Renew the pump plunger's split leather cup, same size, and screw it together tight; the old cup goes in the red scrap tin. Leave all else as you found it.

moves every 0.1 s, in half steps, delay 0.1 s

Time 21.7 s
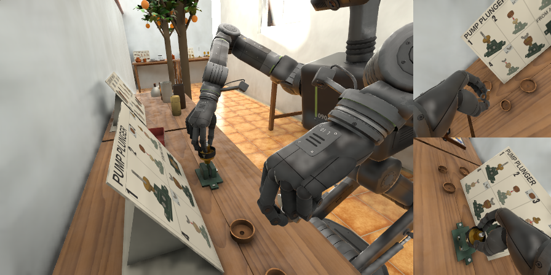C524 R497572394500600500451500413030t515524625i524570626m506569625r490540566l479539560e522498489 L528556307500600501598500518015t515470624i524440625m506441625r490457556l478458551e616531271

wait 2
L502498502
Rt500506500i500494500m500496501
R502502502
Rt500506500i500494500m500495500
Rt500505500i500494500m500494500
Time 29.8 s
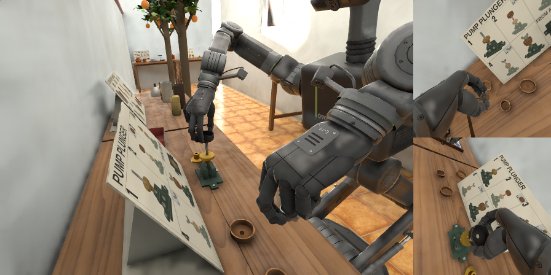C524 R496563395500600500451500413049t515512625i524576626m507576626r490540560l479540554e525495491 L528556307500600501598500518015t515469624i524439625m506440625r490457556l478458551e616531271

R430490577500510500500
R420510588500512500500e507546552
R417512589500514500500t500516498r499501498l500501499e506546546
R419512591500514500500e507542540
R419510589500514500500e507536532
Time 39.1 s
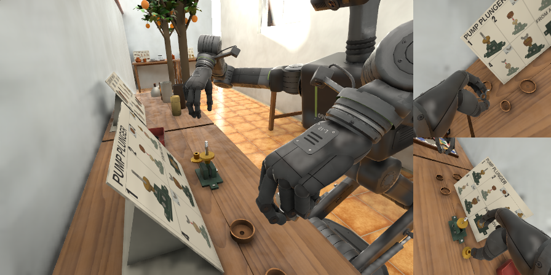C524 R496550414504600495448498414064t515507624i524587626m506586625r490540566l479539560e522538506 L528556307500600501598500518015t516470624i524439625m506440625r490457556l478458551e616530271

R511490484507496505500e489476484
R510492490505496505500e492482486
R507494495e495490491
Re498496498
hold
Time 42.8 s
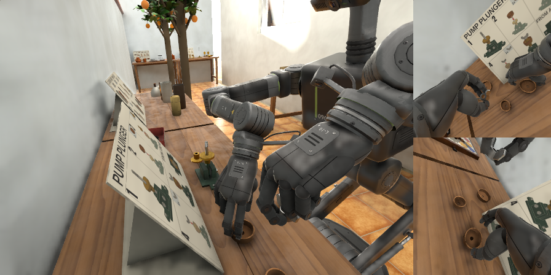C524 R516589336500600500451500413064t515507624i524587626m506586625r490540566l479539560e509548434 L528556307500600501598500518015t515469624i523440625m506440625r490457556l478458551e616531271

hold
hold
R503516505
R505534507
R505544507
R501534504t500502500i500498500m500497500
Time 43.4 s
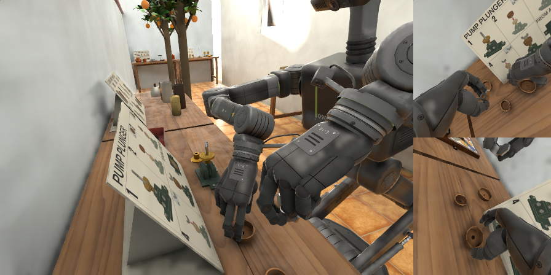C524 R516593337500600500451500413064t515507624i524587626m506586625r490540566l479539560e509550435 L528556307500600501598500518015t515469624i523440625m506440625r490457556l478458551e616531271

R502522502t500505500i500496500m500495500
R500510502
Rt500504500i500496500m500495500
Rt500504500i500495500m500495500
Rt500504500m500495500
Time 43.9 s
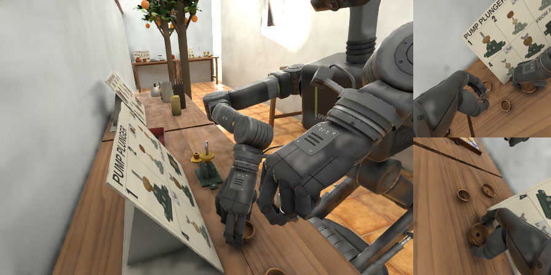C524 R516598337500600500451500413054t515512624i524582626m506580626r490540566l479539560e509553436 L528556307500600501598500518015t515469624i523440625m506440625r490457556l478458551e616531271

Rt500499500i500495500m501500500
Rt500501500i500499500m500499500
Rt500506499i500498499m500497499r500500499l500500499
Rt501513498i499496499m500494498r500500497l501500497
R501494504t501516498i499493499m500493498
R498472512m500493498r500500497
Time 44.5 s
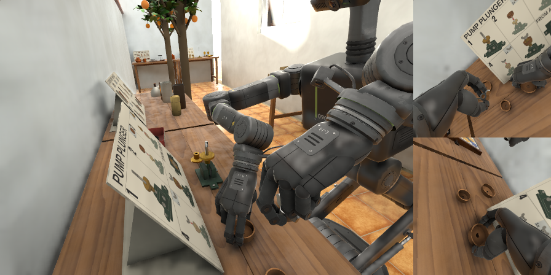C524 R516598337500600500451500413051t515513624i524579625m506578625r490540565l479539559e509553436 L528556307500600501598500518015t515469624i523440625m506440625r490457556l478458551e616531271

R494444521i499492499m500491498r500500497l501500497e491464515
R490412533e486446524
R489392543t501515498r500500497
R485384550m500492499r500500497l500500498
R482386556
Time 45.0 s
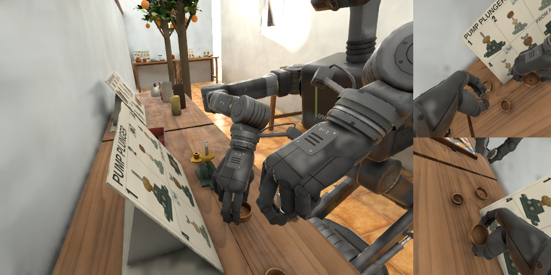C524 R515584342499600500451500413049t515513624i524578625m506577625r490540560l479539555e507545440 L528556307500600501598500518015t515469624i523440625m506440625r490457556l478458551e616531271

R478396569
R473410585r500501498l500501498
R466434604e496470593
R464456614e502482606
R461474619t500515498r499501499l500501499
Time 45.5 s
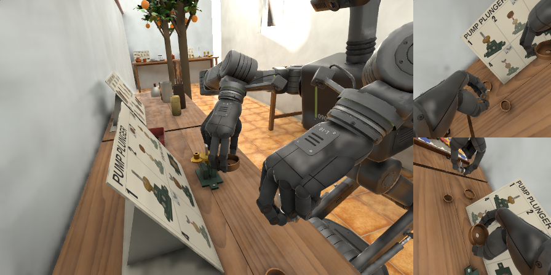C524 R509562359499600500451499413049t515513624i524578625m506578626r491540557l479540552e505535455 L528556307500600501598500518015t515469624i523440625m506440625r490457556l478458551e616531271

R461486621
R461494621
R464496614r500502499l500501500 Lt503488497
R472504593
R481514564
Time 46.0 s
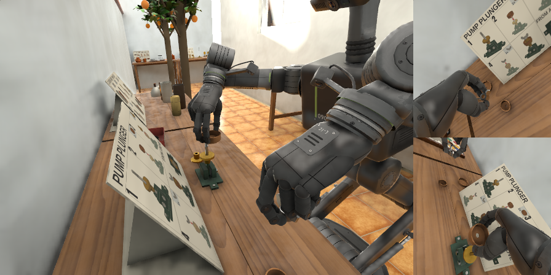C524 R501559384499600499451499413049t515513624i524578625m506578626r490541556l478541551e509536483 L528556307500600501598500518015t515469624i523440625m506440625r490457556l478458551e616531271

R491518531
R496516511
R500512502
R502508500
R502504500500502500500
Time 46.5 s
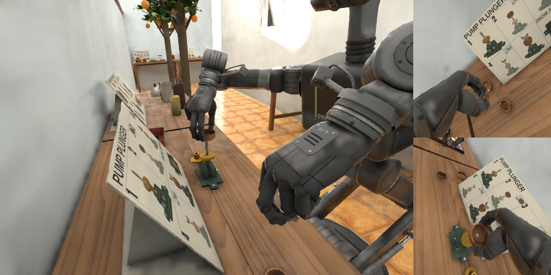C524 R497562395500600500451500413049t515513624i524578625m506578626r490543556l478542551e512539491 L528556307500600501598500518015t516470624i523440625m506440625r490457556l478458551e616531271

hold
hold
Lt501488497
R502498502
hold
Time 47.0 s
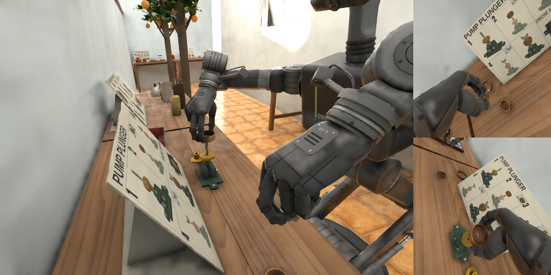C524 R497563395500600500451500413049t515513624i524578625m506578626r490543556l478542551e512539491 L528556307500600501598500518015t516470624i523440625m506440625r490457556l478458551e616531271

hold
R502506502e502498502
R502516502e503502507
R502524502
R500532502
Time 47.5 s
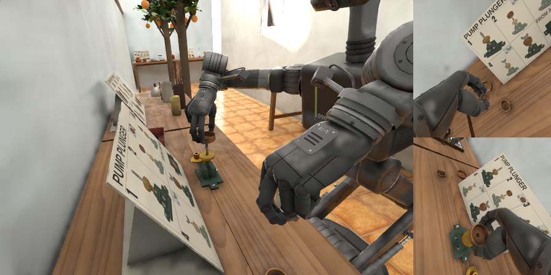C524 R497564395500600500451500413049t515513624i524578625m506578626r490543556l478542551e513539492 L528556307500600501598500518015t515470624i523440625m506440625r490457556l478458551e616530271

R502544502
R502550502
R502542502
R502530500
R502516500
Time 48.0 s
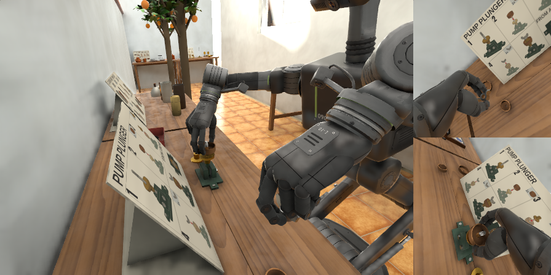C524 R497574395500600500451500413049t514514624i524578625m506578626r490543556l478542551e514544493 L528556307500600501598500518015t515470624i523440625m506440625r490457556l478458551e616531271

Rt502515499m500492498 Lt500488497
hold
hold
R502498502t501508499i500496500m500496499
Rt499500499i500499500m500500501
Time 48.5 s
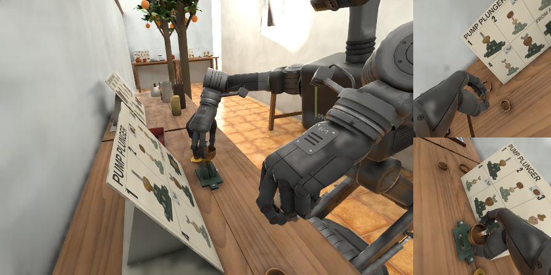C524 R497577395500600500451500413049t515513625i524578625m506578625r490543556l478542551e514545493 L528556307500600501598500518015t514470625i523440625m506440625r490457556l478458551e616531271

R502500502t499499500i500501500m500501500
Rt499498500i500502500m500502500
Rt500498500i500502500
R502494502t500498500i500503500m500503500
R502474500t500497500i500504500m500504500 Lt502487496
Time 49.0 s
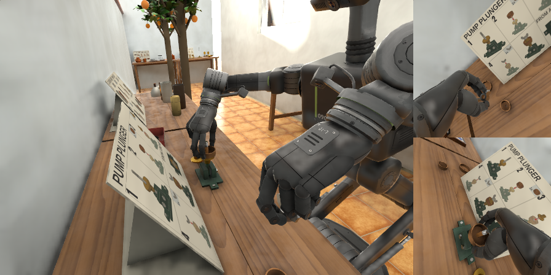C524 R497577395500600500451500413054t514511624i524581625m506580626r490543556l478542551e514545493 L528556307500600501598500518015t514470625i523440625m506440625r490457556l478458551e616531271

R502450502t501504500i500497500m500496499r500497510l501497509
R499424508t501510500i500490500m500489499
R494414521t501513500i500488500m500488500
R481434551t500511500i500493500m500495500r500500503
R469468582t500503500i500495500m500496500e535488565
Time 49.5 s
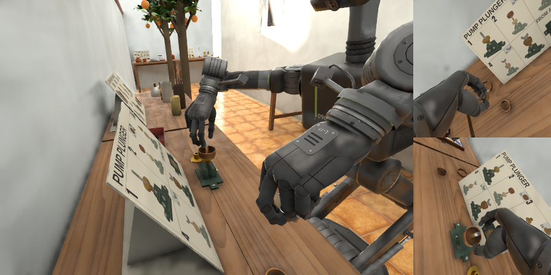C524 R497565396500600500451500413041t515518624i524574625m506573625r490540565l479539559e513540493 L528556307500600501598500518015t515470624i523440625m506440625r490457556l478458551e616531271

R462502603500498498500t500502500e549500580
R462520603i500499500m500498500e555506581
R469542586t500506499i499497499m500497499r500500499l500501498
R476560567t500501500i500499500m501500500r500501500l500501500
R487578540t500505499i500497499m500498499r500500499l500500499
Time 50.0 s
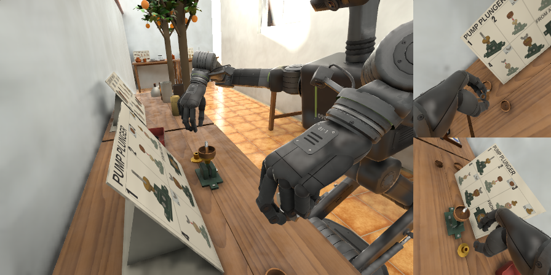C524 R489565417500600500452500413031t515524624i524570625m506569625r490540566l479539560e524540509 L528556307500600501598500518015t515470624i523440625m506440625r490457556l478458551e616531271

R492584523t500499501i500501501m500501501r500500501l500500501
R499580508
R501566504
R504546501t500499500
R502526500
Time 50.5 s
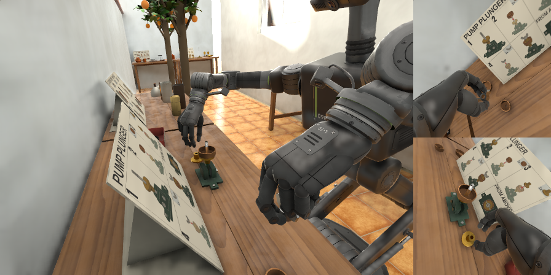C524 R487583423501600500452500412030t515525625i524569626m506569626r490540566l478539560e529545515 L527556307500600501598500518015t515470624i523440625m506440625r490457556l478458551e616531271

hold
R502504500
R502500500
hold
hold
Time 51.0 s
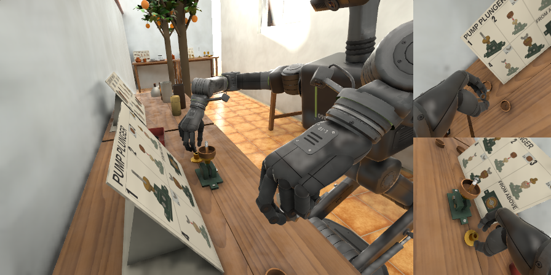C524 R487587423500600500452500412030t515524625i523569626m506569626r490540566l478539560e530546515 L528556307500600501598500518015t515470624i523440625m506440625r490457556l478458551e616531271

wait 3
R502498498
hold
hold
Lt503488497
hold
R502500500
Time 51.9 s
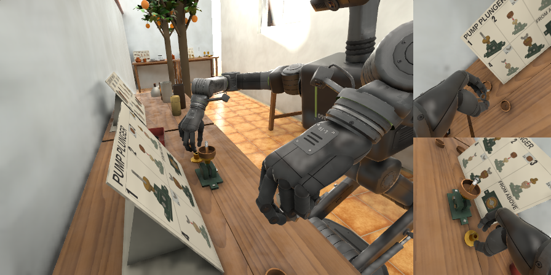C524 R487587423500600500452500413030t515524625i523569626m506569626r490540566l478539560e530546515 L528556307500600501598500518015t515470624i523440625m506440625r490457556l478458551e616531271

R500514498
R500530498
R500536498
R500530500t500503500i500496500m500497500
R500518500t500506500i500493500m500494500
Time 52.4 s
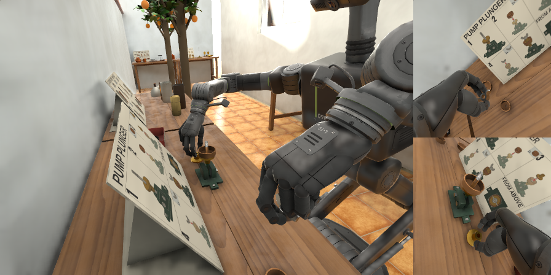C524 R486593422501600500452500412030t515524625i523569626m506569626r490540566l478539560e530548514 L527556307500600501598500518015t516470624i523440625m506440625r490457556l478458551e616531271

hold
Rt500505500i500493500m500494500
R502498500t500499500i500493500m500494500
Rt500499500i500493500m500494500
Ri500499499m500497499
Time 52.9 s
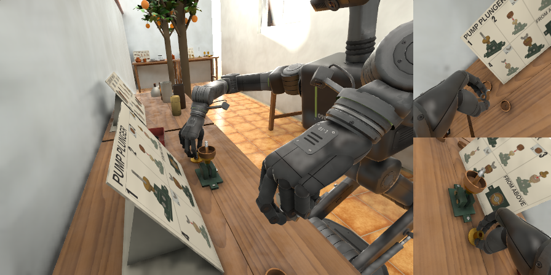C524 R486594422500600500452500412017t515528625i524560626m506561626r490540566l478539560e530548514 L528556307500600501598500518015t516470624i523440625m506440625r490457556l478458551e616531271

Rt501510498i499497498r500500499l500500499
Rt502518495i499495497m500497497r500500497l501500497
Rt502519495i499493498m500495498
R502494500t501513496m500495498r500500497 Lt501487497
R502476500r500500497l501500498
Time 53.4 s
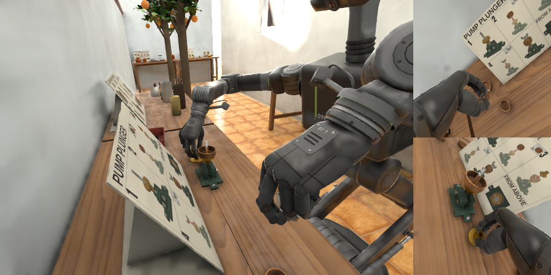C524 R486595422500600500452500412014t515531624i524560626m506560625r490540564l479539557e530548514 L528556307500600501598500518015t516470624i523440625m506440625r490457556l478458551e616531271

R502450500l500500498
R500418500i498492497m500494497r500500497l500500498e492472497
R502396500r500500497l500500498
R502386498t501514496i498491497m500493497l500501498
R505386495t502517495m499493497r500501497l500501498
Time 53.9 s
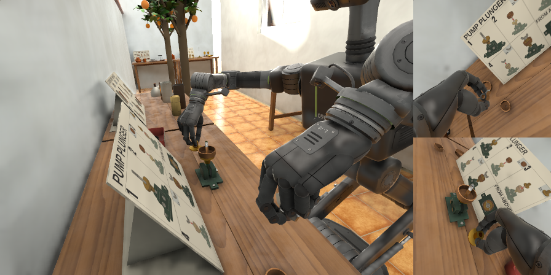C524 R486579422500600500452500413014t515530624i524559626m506560625r490540560l479539554e529544514 L528556307500600501598500518015t515470625i523440625m506440625r490457556l478458551e616530271

R510390477t502518495i498491497l500501498
R517400458l500501498
R530426430t502517495i498490497m500492497r499501499
R537450413e449476432
R542474402e449480422
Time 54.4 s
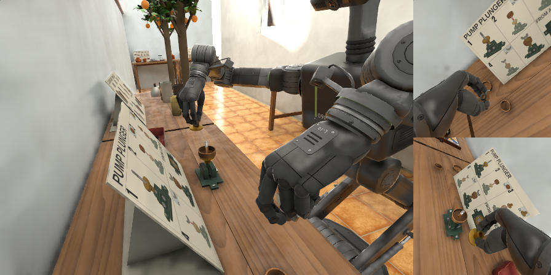C524 R490558413500600500452500412013t515531624i524560626m506560625r490541557l478541551e522538506 L527556307500600501598500518015t515470625i523440625m506440625r490457556l478458551e616530271

R541486406r500501499l500501499e455482423
R533500425500500502500
R523512451
R512516478
R505516493
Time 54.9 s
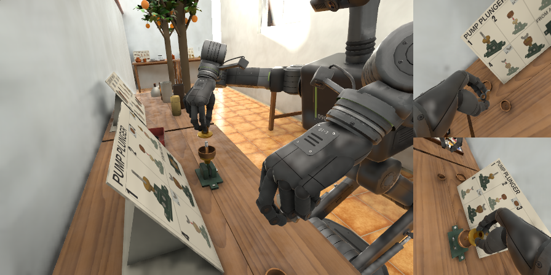C524 R497557395500600500451500413013t515531624i524559626m506560625r490542556l478542551e512535491 L528556307500600501598500518015t515470625i523440625m506440625r490457556l478458551e616531271

R502512500
R500508502
R500504502
hold
hold
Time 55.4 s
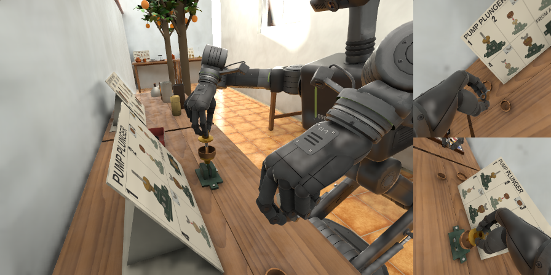C524 R497560394500600500452500413013t515531624i524559626m506560625r490542556l478542551e512537490 L528556307500600501598500518015t515470625i523440625m506440625r490457556l478458551e616531271

hold
R504504503
R506512503
R506522503
R504528501
R502538500
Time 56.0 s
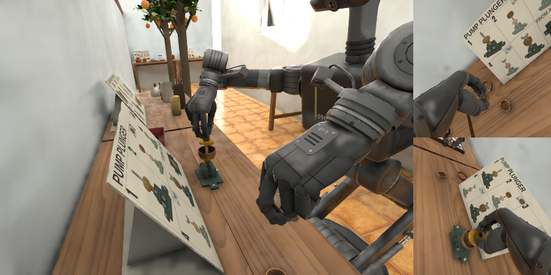C524 R498563395500600500452500413013t515531624i524559626m506560625r490542556l478542551e512538491 L528556307500600501598500518015t515470625i523440625m506440625r490457556l478458551e616531271

R502544500
R502540502
R502528502
hold
R502502500
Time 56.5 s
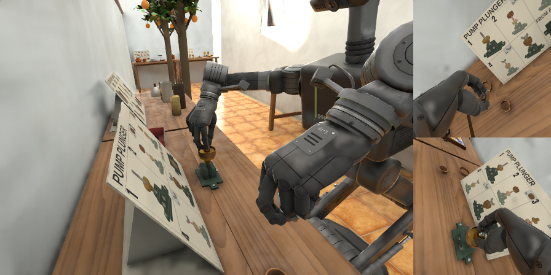C524 R498572395500600500452500413013t515531624i524559626m506560625r490542556l478542551e513542492 L527556307500600501598500518015t515470625i523440625m506440625r490457556l478458551e616531271

hold
hold
R502500502t501509498i499495498m500496498 L491498527500504500500
Rt501500500i500500501m500499500 L482500556500508500500
Rt500499500i500501500m500501500 L470500590498514500500
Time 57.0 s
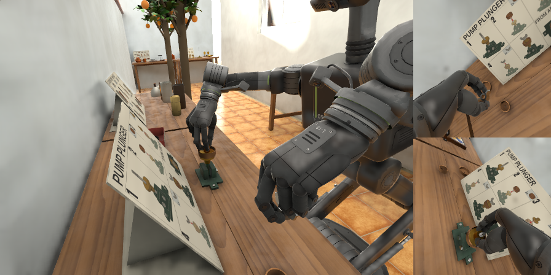C524 R498572394500600500452500413014t515531625i524559626m506560625r490542556l478542551e513543492 L527556310500600501599500517015t515470625i523440625m506440625r490457556l478458551e615531271

Rt500499500i500502500m500502500 L463502607498518500500
Rt500498499i500502499m500502499 L459502621500520500500
R502496500t500501500i500499500m500499500 L459502621500520500500e400488537
R502476500t500496500i500505500m500505500r500500501l500499501 L461500621500520500500e403484544
R501450504500502500500t500491500i500511499m500510500r500500503l500498503 L461500619500522502500e406484551
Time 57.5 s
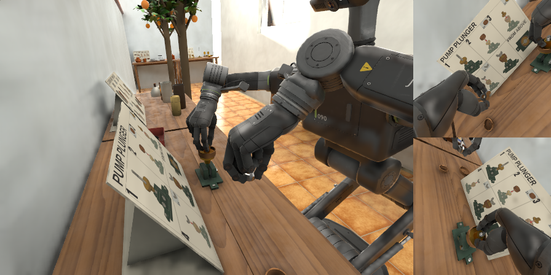C524 R498572395500600500452500412018t515529624i524562626m506562626r490542556l478542551e513543492 L518557335501600500600499502015t515470625i523440625m506440625r490457556l478458551e594529277

R497424518500504500500t500486500i500516499m500516500r500499503l500499503 L461502621500522502500e407490557
R490418537500508500500t500483500i500518499m500517500r500498507l501498505 L461502619500520500500e407492565
R480436566500514500500t500486500i500514500m500514500r500500504l501499503 L459502621502520500500e413492570
R474464591500520500500t500492500r500500503 L459502621502520500500
R467484606500522500500r500500502l500500502 L459502621500522502500t501486496m501503499
